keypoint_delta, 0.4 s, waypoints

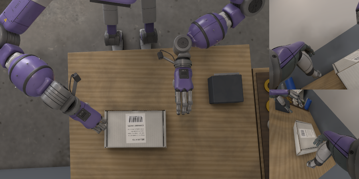R -152 1093 21, 0 100 0, 77 0 -64, 70, tips 15 4 124, 21 89 126, 4 90 125, -13 90 122. L 157 1101 56, 0 53 -85, 0 85 53, 70, tips 15 -4 125, 21 -89 126, 4 -89 125, -13 -89 121. Base. Camera 2057, -1 99 10, 100 1 0

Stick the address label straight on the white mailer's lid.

done
